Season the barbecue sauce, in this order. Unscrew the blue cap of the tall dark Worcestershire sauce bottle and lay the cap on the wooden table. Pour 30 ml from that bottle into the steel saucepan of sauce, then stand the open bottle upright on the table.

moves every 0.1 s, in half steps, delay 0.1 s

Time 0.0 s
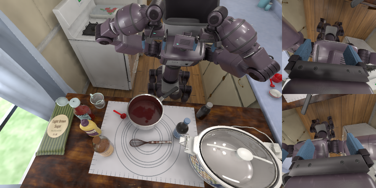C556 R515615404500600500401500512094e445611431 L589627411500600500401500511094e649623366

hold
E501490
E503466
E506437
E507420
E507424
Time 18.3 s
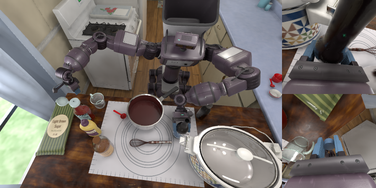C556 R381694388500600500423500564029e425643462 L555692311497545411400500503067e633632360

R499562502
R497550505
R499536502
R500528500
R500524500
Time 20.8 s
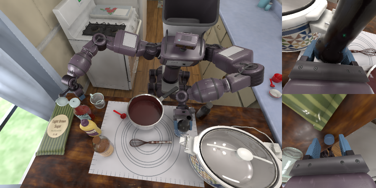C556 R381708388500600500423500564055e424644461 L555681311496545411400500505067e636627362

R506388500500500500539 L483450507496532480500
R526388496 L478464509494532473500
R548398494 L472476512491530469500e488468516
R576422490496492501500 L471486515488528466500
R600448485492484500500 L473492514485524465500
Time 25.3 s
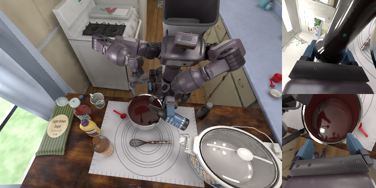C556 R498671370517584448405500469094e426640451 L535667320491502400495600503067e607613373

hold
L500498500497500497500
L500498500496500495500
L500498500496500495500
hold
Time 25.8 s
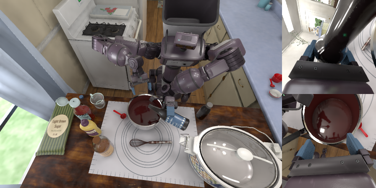C556 R498671370517584448405500469094e426640451 L535667320491501400497600502067e606613374

hold
hold
hold
hold
hold
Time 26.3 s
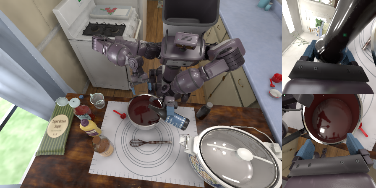C556 R498671370517584448405500469094e426640451 L535667320491501400498600501067e606613374

hold
hold
hold
hold
hold
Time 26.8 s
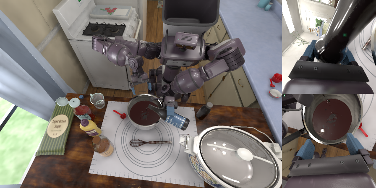C556 R498671370517584448405500469094e426640451 L535667320491501400498600501067e606613374

hold
L500500500499500498500
L500498500497500497500
hold
L501498502
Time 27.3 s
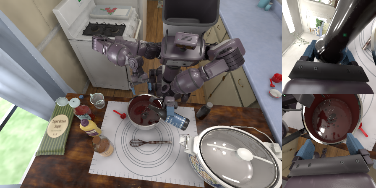C556 R498671370517584448405500469094e426640451 L535667320491500400499600500067e606613374

hold
hold
hold
hold
hold
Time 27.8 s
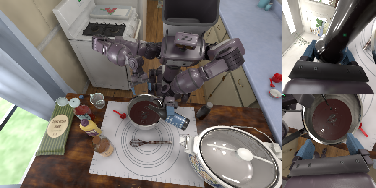C556 R498671370517584448405500469094e426640451 L535667320491500400499600500066e606613374

hold
hold
hold
hold
hold
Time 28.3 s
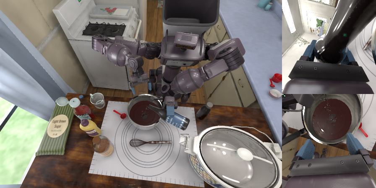C556 R498671370517584448405500469094e426640451 L535667320491500400499600500066e606613374

hold
hold
hold
hold
hold
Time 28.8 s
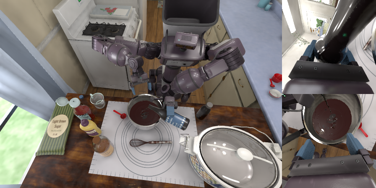C556 R498671370517584448405500469094e426640451 L535667320491500400499600500066e606613374

hold
hold
hold
hold
hold
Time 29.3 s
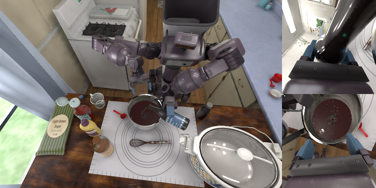C556 R498671370517584448405500469094e426640451 L535667320491500400499600500066e606613374

L500500500502500501500
L498500501507500510500
L498500501513500521500e521512485
L497502503516500525500
L497502503513500521500
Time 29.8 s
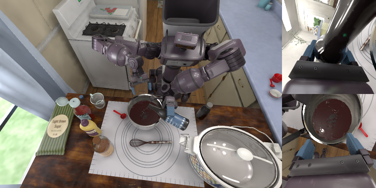C556 R498671370517584448405500469094e426640451 L535667321491504400491599505066e608614373

L497500503508500514500
L496500501505500509500
L500500500504500505500
hold
hold
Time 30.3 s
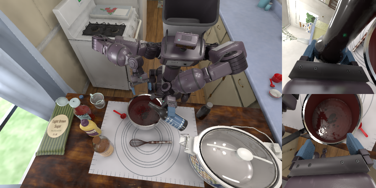C556 R498671370517584448405500469094e426640451 L534668321491512401478597513066e611615371

hold
hold
hold
hold
hold
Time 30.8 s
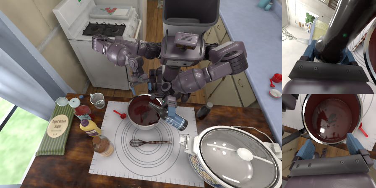C556 R498671370517584448405500469094e426640451 L534668321490512401478597514066e611615371

hold
hold
hold
hold
hold
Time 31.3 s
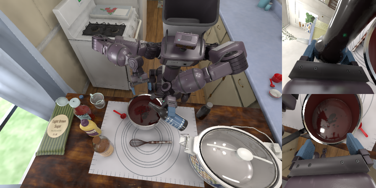C556 R498671370517584448405500469094e426640451 L534668321490512401478597514066e611615371

hold
hold
hold
hold
hold
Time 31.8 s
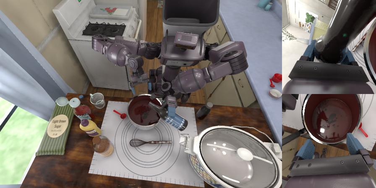C556 R498671370517584448405500469094e426640451 L534668321490512401478597514066e611615371

hold
hold
hold
hold
hold
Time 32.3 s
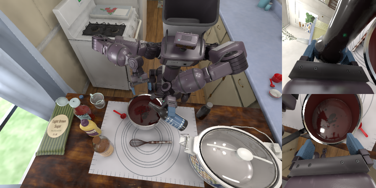C556 R498671370517584448405500469094e426640451 L534668321490512401478597514066e611615371

hold
hold
hold
hold
hold
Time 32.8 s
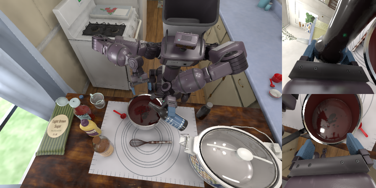C556 R498671370517584448405500469094e426640451 L534668321490512401478597514066e611615371

hold
hold
hold
hold
hold
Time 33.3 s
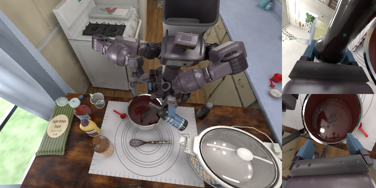C556 R498671370517584448405500469094e426640451 L534668321490512401478597514066e611615371

hold
hold
hold
hold
L500498500496500495500
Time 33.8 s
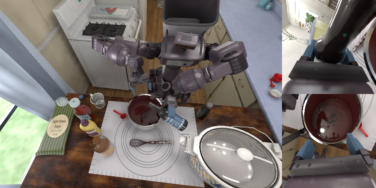C556 R498671370517584448405500469094e426640451 L534668321490512401478597514066e611615371

L502498499492500488500
L504496499487500479500
L506496498484500474500
L502496499484500475500
L500496500485500479500
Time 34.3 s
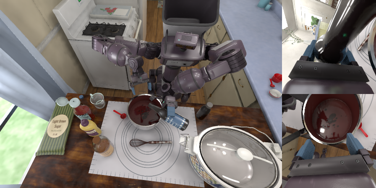C556 R498671370517584448405500469094e426640451 L535667321491505400492600505066e608614372

hold
hold
L502500499504500507500
L500502500511500516500
L498502501516500525500
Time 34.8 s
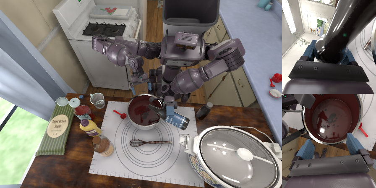C556 R498671370517584448405500469094e426640451 L535667321491500400499600500066e606613374

L497502503517500528500
L497500503513500523500
L496500501508500514500
hold
hold
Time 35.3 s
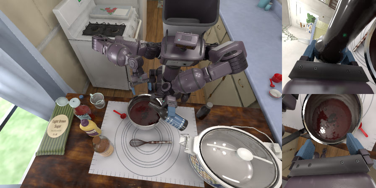C556 R498671370517584448405500469094e426640451 L534668321491511401478597513066e611615371

hold
L501498502
hold
hold
hold
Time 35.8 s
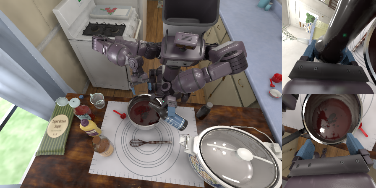C556 R498671370517584448405500469094e426640451 L534668321490511401478597513066e611615371

hold
hold
hold
hold
hold
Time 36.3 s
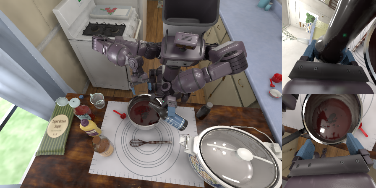C556 R498671370517584448405500469094e426640451 L534668321490511401478597513066e611615371

hold
hold
hold
hold
hold
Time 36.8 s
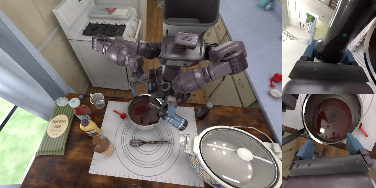C556 R498671370517584448405500469094e426640451 L534668321490511401478597513066e611615371

hold
hold
hold
hold
hold
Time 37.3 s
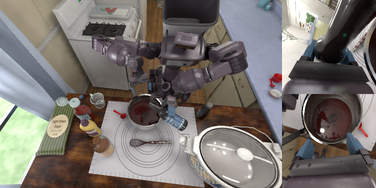C556 R498671370517584448405500469094e426640451 L534668321490511401478597513066e611615371

hold
hold
hold
hold
hold
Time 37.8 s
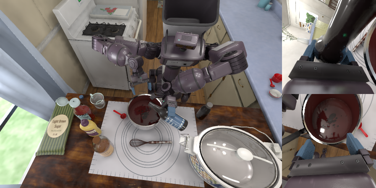C556 R498671370517584448405500469094e426640451 L534668321490511401478597513066e611615371

hold
hold
hold
hold
hold
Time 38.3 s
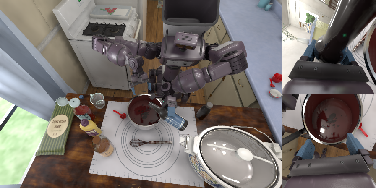C556 R498671370517584448405500469094e426640451 L534668321490511401478597513066e611615371

hold
hold
hold
hold
hold
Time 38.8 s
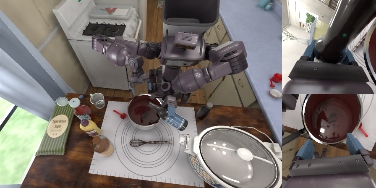C556 R498671370517584448405500469094e426640451 L534668321490511401478597513066e611615371

hold
hold
hold
hold
hold
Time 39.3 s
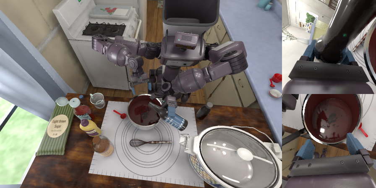C556 R498671370517584448405500469094e426640451 L534668321490511401478597513066e611615371

L507490502504500505500
L514482504508502514500
L523470506513502521500
L529462506516500526500
L536450508523502535500
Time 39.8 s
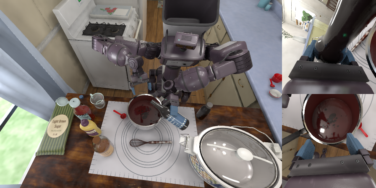C556 R498671370517584448405500469094e426640451 L537664322489516402469593519066e617613371

L545442510527502540500
L549436510528502544500e606504498
L550434512528502544500e609520495
L556438513528504544500e610518505
L563442515527506542500e610508519
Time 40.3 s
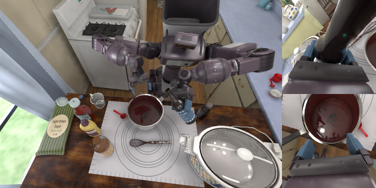C556 R498671370517584448405500469094e426640451 L548649325478533408438568540066e642613370

L575446520527506542500e615512528
L583460521529506541500e619520536
L595474518529506541500e626528546
L602486522528506540500e628538558
L607494524525506534500e624542567
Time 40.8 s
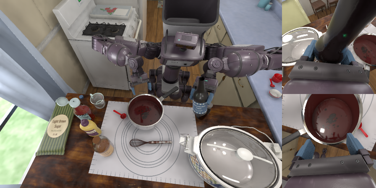C556 R498671370517584448405500469094e426639451 L569637330457544421421525556066e674618379

L609500524520506525500e615542577
L611500523510508514500e602542584
L611498523504508505500e591540590
L611502521500506500500e580540593
L610504519500506500500
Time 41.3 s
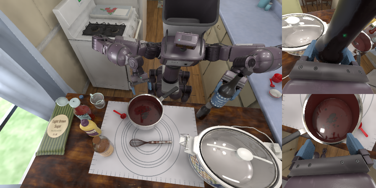C556 R499671370517584448405500469094e426640451 L599636336444545431422500563066e704629400

L609510524
L606524521499504498500
L586554514
L563582508502502499500
L535600504
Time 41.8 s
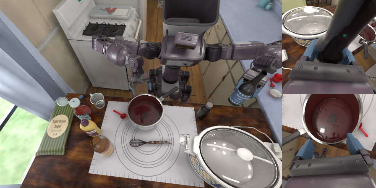C556 R499671370517584448405500469094e426640451 L627642342441545433425501566066e720641425

L513610502
L502614499
L501612498e501506496
L502596499e499506490
L501578502e498506488
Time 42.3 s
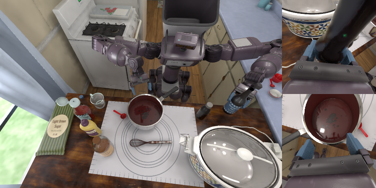C556 R498671370517584448405500469094e426640451 L631672342441545433425500567066e722644432

L499560502499500498500
R500500500 L498544501
L500532500
L500524500
L500522500
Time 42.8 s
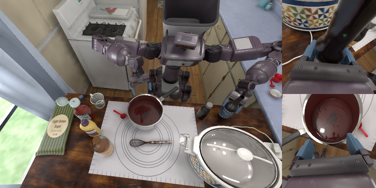C556 R499671370517584448405500469094e426640451 L631687343441545433426501567066e722645429

L500522500
L502516499
L500512500
hold
hold
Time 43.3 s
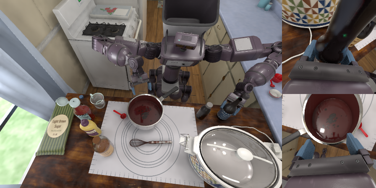C556 R499671370517584448405500469094e426640451 L631692342441545433426501567066e721645427

hold
hold
R496490501 L500504500500500500527
R491482505
R484472509
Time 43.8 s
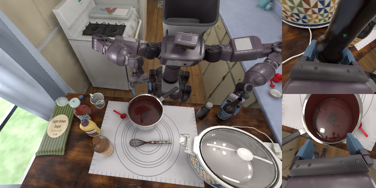C556 R498670370517584448405500469094e426640451 L631692343441545433426501567066e721645427

R480462510
R475450514
R474448516
R482466510
hold
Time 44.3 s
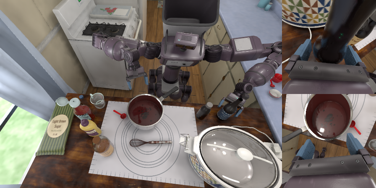C556 R493660373517584448405500469094e426639458 L631693343441545433426501567093e721645427

hold
Le498492501
hold
hold
hold
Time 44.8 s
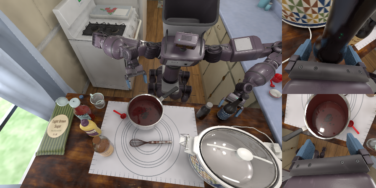C556 R492658373517584448405500469094e426639458 L631693343441545433426501567093e721644427

Le496492499
hold
hold
hold
L500500500501500502500e498492501
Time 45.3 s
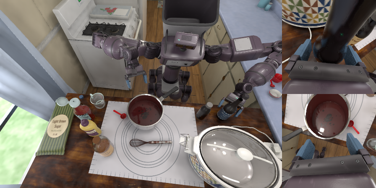C556 R492658373517584448405500469094e426639458 L631693343441545433426501567093e721643426

Le496488499
R493488504 L506498505
R484470509 L512490511
R481460512 L519480523
R483464511 L529478535
